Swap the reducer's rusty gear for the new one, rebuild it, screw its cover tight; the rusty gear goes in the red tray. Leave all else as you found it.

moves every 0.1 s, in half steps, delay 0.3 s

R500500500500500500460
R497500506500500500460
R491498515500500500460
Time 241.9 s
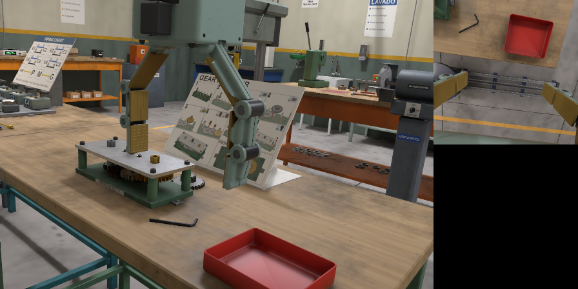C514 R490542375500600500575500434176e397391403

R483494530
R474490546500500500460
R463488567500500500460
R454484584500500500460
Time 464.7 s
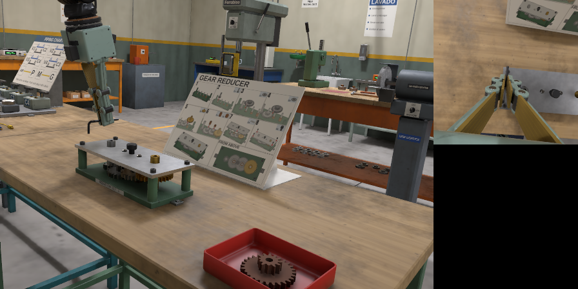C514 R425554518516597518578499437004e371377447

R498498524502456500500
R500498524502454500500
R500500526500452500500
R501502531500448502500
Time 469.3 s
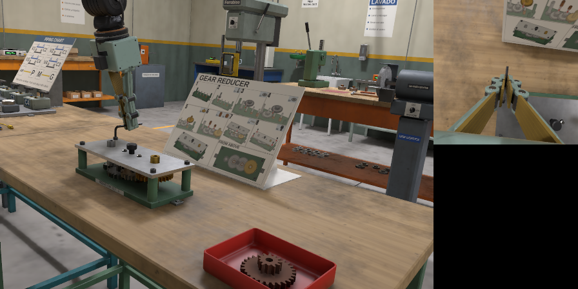C514 R441559530519597517566500425004e381384458

R511500471498562500500
R510500467496566499500
R506502466496564499500
R502502466496560499500
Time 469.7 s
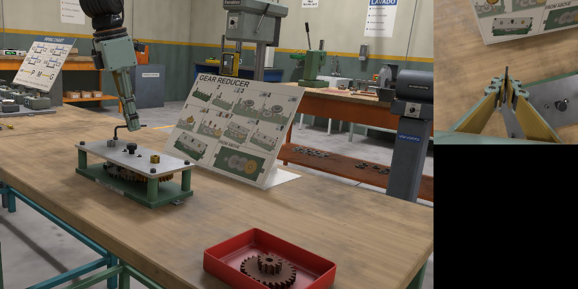C514 R443559527523597511536502407006e380384459

R499502467496554499500
R497502469494548499500
R498502473494534501500
R497502479
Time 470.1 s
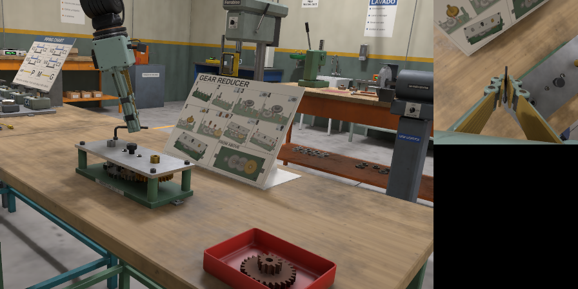C514 R444559523526597501496502400007e380385461

hold
hold
R498502486496500501500
R500502490496488501500
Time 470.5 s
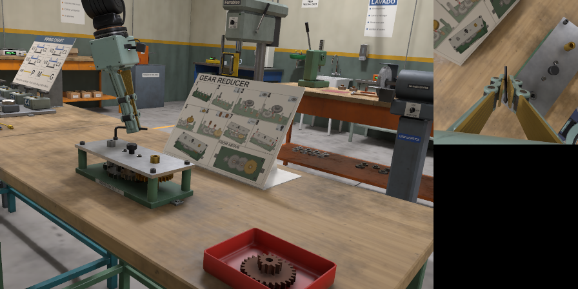C514 R444559521526597497482502402008e380386462

R501502496496480501500
R500502502496478499500
R501500506496480499500
R501500506498480500500
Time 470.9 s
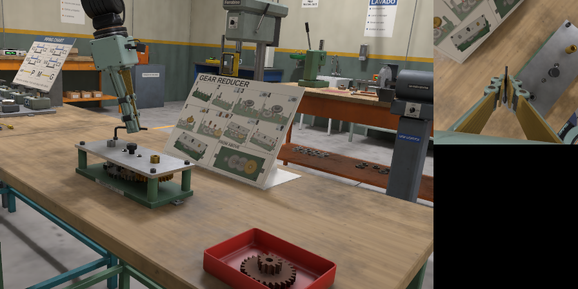C514 R444559521526597499491502400005e380385461

hold
R500496500500496500500
R500488500
R500480500
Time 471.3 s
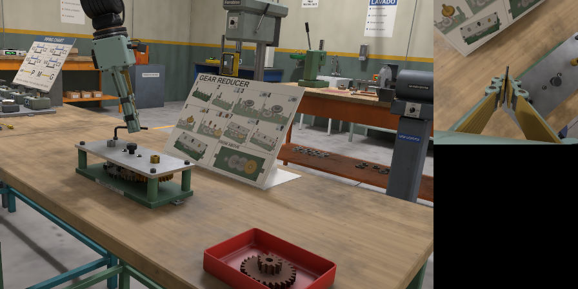C514 R444559522526597502506500400004e380385461

R500470500
R500464498500496500500
R504472488500488500500
R510488477500480500500
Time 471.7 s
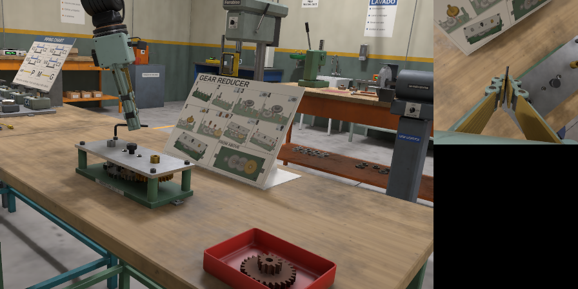C514 R444556522526597502507500400004e378383458

R516496466500468500500
R515498456500458500500
R518500454500456500500
R517500458500462500500
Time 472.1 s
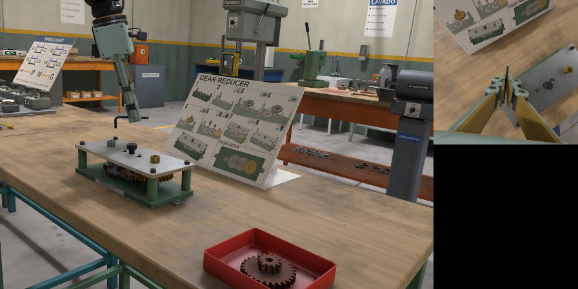C514 R445551519525597505519500402004e377380452

R514498464498466500500
R514498466498468500500
R514500466498468502500
R514500464498466500500
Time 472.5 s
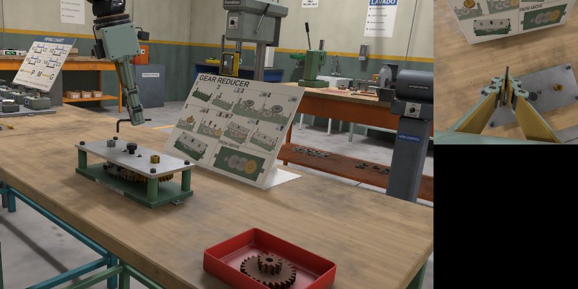C514 R449551510523597513548501412004e379378443

R514500466498466500500
R514500466500468500500
R514500466500468500500
R512500463498466500500
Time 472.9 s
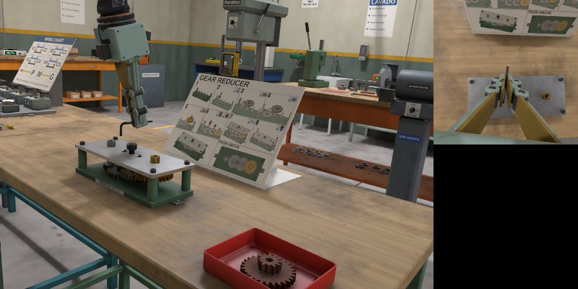C514 R452551502519597518569500428004e382377437

R512500463498464500500
R514502462498464502500
R515502460498462502500
R517500460498462500500
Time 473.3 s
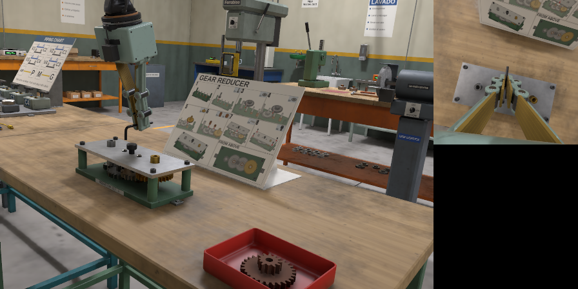C514 R455551495514597522585500447004e385376432

R518500454500456500500
R519500446498450500500
R524502443498448500500
R522500443498446500500
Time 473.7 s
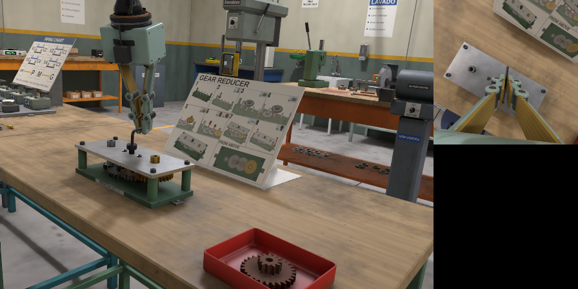C514 R458551486507597525597500474004e390377427

R521504445498446502500
R515508458498460502500
R510516475496476499500
R504522490496490497500
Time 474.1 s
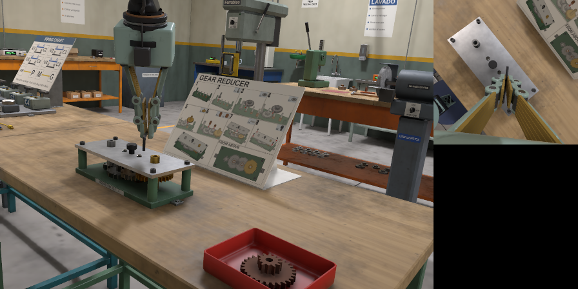C514 R463551474497596526599499515004e398379421

R500526498
R500518500
R500504500500500500500
hold
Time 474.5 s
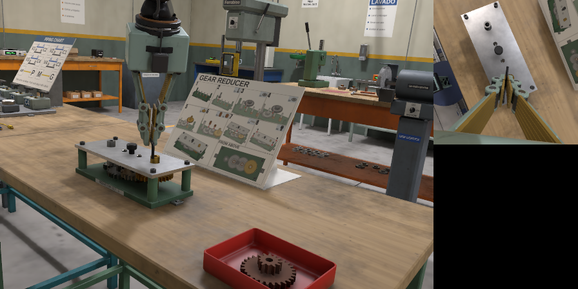C514 R465555469492597524595500530004e403381422

hold
R501502496500498500500
R504504490
R504504488502498500500
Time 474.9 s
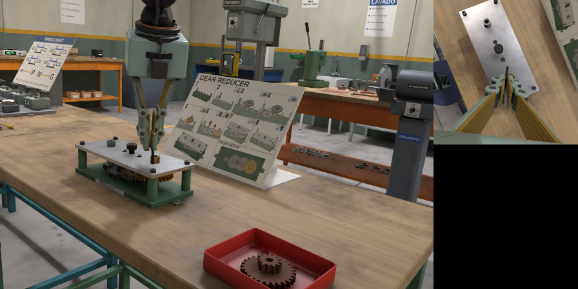C514 R465556469492597524595500530004e403382422

R504504488
R504506490
R501508496
R500508500
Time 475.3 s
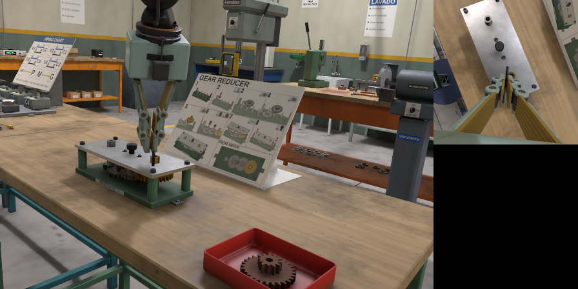C514 R465557466492597525595500532004e405382421

R500508500
hold
hold
R500502500
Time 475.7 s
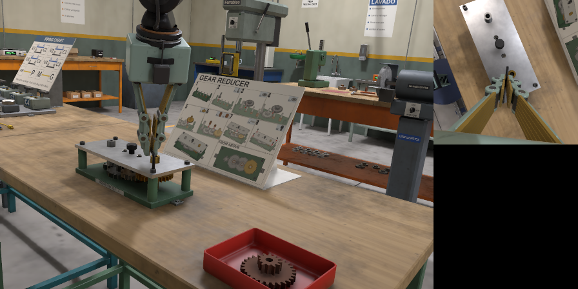C514 R466559466492597524595500532004e406383421

hold
R500500500498502498500
R506500501498514500500
R514500502500530500500
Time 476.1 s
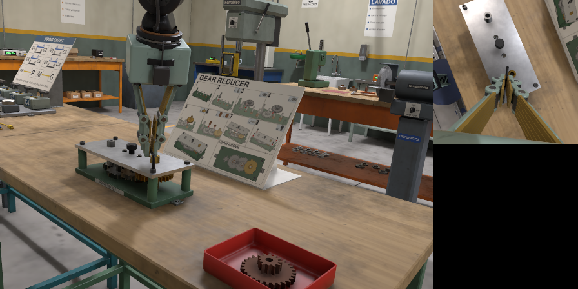C514 R466559466492597525595500532004e406383421

R518500503502542500500
R520500501500548498500
R525502498500556498500
R527502496500562500500
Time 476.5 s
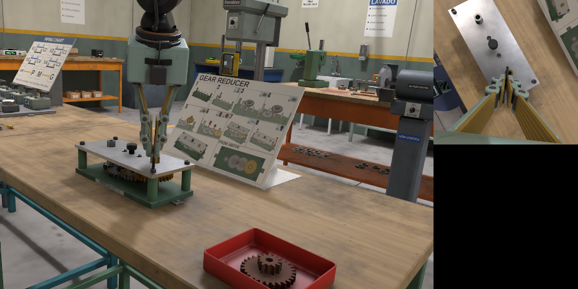C514 R468559467496597526599500513004e405382421

R528500492500566500500
R528500490500566498500
R525500486500562498500
R521500485498558498500
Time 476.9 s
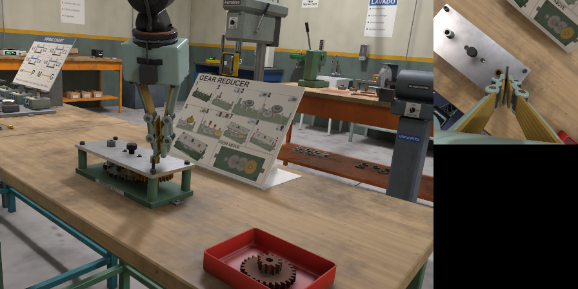C514 R473559466507597524595501470004e403381421

R519502485498554500500
R517500485500550498500
R515500482500548500500
R513500482498546498500
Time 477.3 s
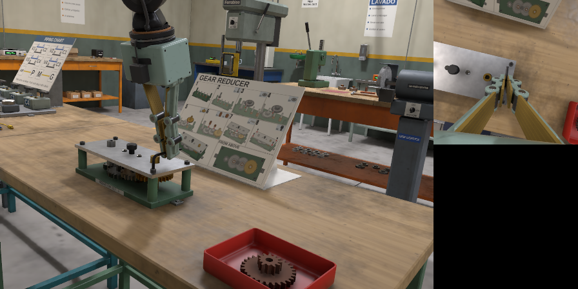C514 R477559464517597520576500435004e401381422

R511500482498544498500
R509500481500544500500
R510500479500544500500
R508500479498546500500
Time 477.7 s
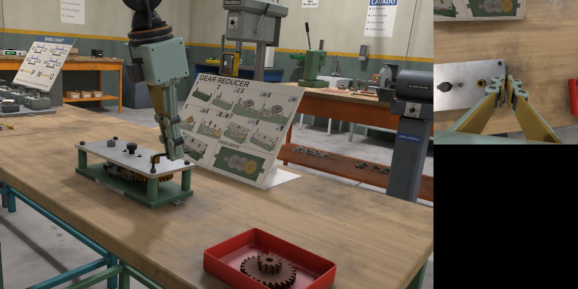C514 R480559461522597514553500415004e400380423

R508500479498546498500
R506502475498546500500
R504502474498548500500
R503502472496550499500
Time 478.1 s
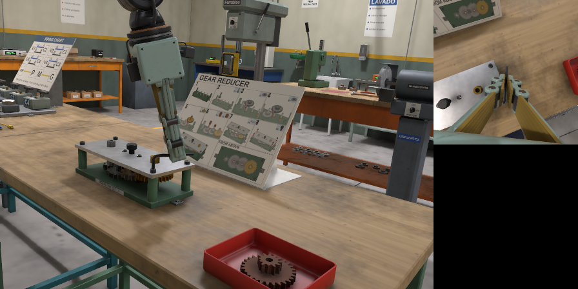C514 R481559458525597508527501404006e399380424

R501502470496554499500
R497502469496556501500
R495502469496554501500
R495502471496546501500
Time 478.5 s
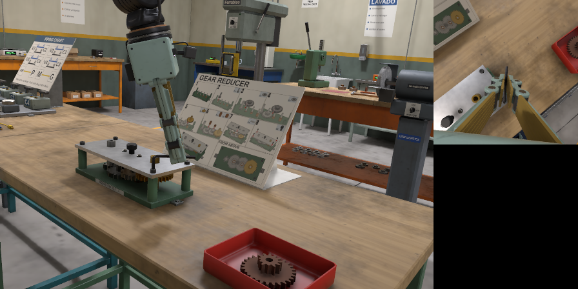C514 R482559454526596500496502400006e399380425

R494502477496532501500
hold
hold
hold
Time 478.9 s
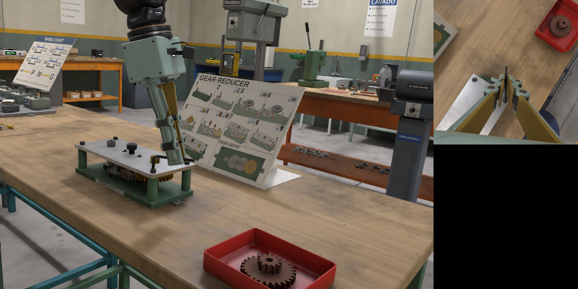C514 R481559452525597494470502405008e399381427

R498502488496500501500
R499502492496490501500
R500502498498484502500
R500500502498480502500
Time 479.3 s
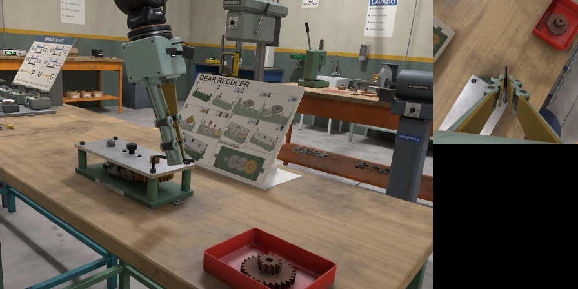C514 R481559452526596494471501404007e399381427

R501500504498480502500
R501500506498482500515
R501500504498490500500
hold
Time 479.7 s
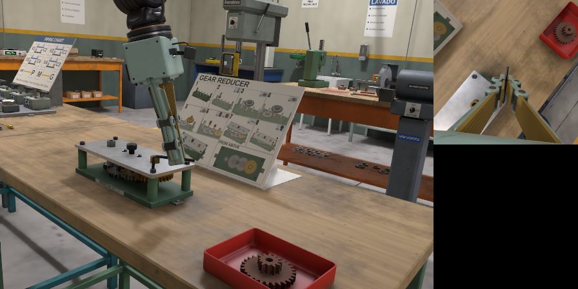C514 R482559452526597497487501401004e399381425

hold
hold
hold
hold
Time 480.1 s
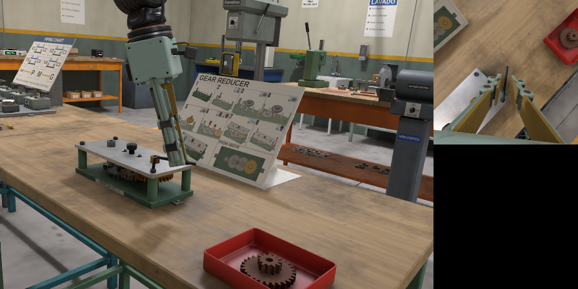C514 R482559453526597498492500400021e399381426

R500486500
R498472500502498500500
R496472497510496502500
R499482496516496503500
R499490496518496503500
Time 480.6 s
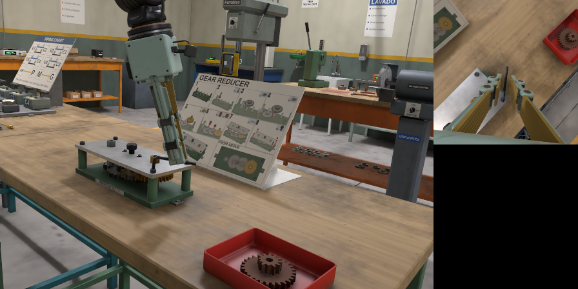C514 R482556453526597498492500400021e397379424

R496494497518496501500
R499496496516496501500
R499498496516496503500
R498500498516496503500
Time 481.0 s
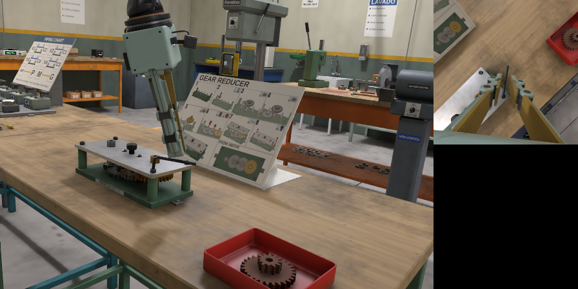C514 R481553452524596510495512401021e394377418

R498500498518496503500
R498500498518496501500
R499500496518496501500
R497500495522496502500
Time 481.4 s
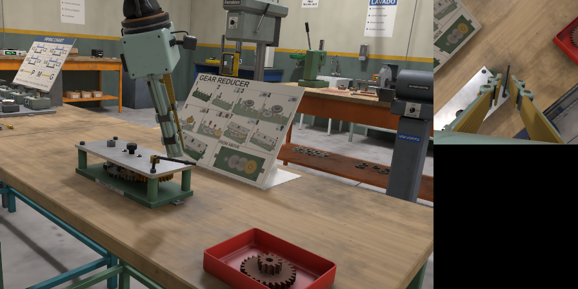C514 R480553451523595522497523403021e396377413

R497500495526496504500
R499500496528494503500
R497502495532492503500
R495504491540492505500
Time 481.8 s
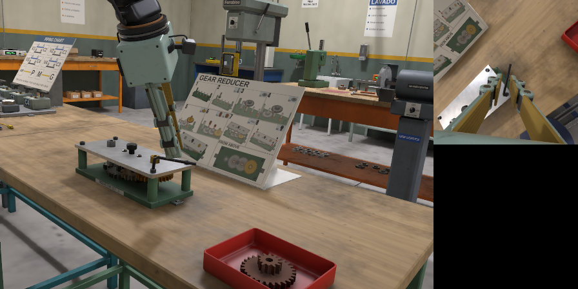C514 R480553450521591537499538407021e399378407

R496502489550492506500
R494502489554492505500
R492502488556494505500
R491502490556494505500
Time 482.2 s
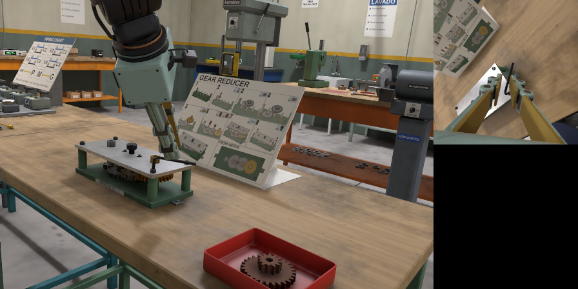C514 R479554449516578561502562421021e411383396

R492502488554494505500
R491502490552494507500
R491502490550496506500
R491504490550496506500
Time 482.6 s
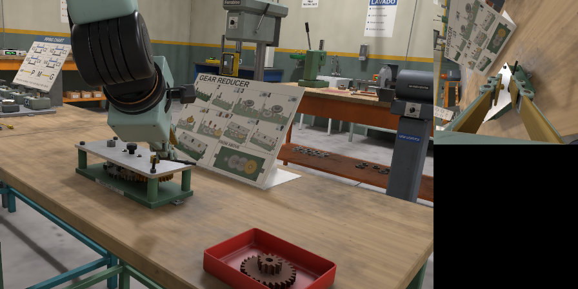C514 R478554447512550586503586450021e433399379

R489504490548496506500
R491506490544498505500
R491508492540498505500
R495524495528498503500
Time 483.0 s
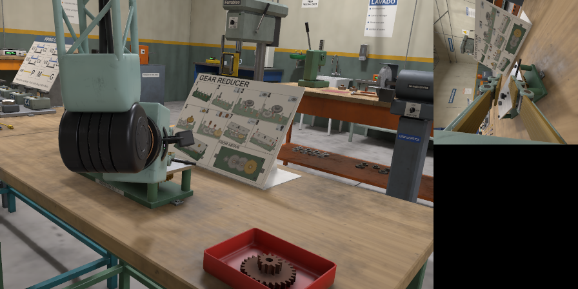C514 R477554444509520598500598480021e454420365

R496536499
R495536503506498501500
R495530503
R497518506
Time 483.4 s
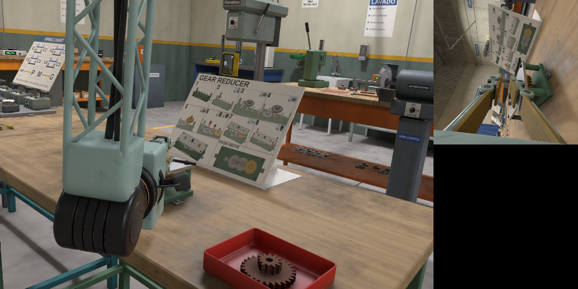C514 R476558443508501600499600499021e467439359

R500504512
R500500522
R501500529
R502500525
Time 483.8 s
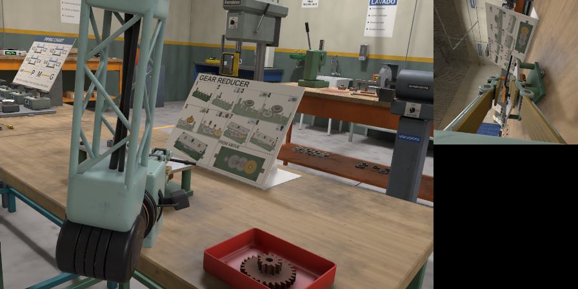C514 R476562444508499600498600501021e470445360

R501500516
hold
R500500500500502500479
hold
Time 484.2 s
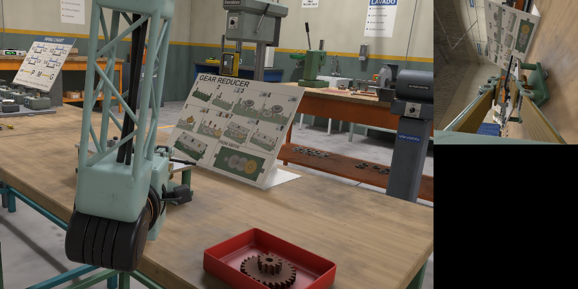C514 R476562449508500600498600500021e471444365

hold
hold
hold
hold
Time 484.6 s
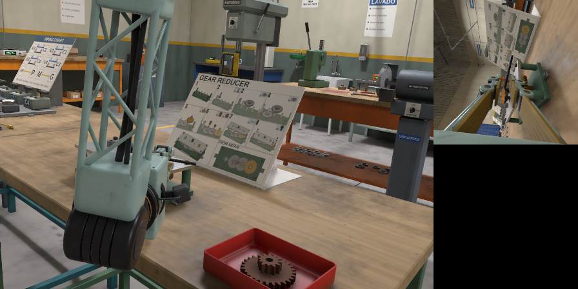C514 R476562449508500600498600500008e471444365

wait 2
R502494500
R502486500
R500472500
R500462500500498500500
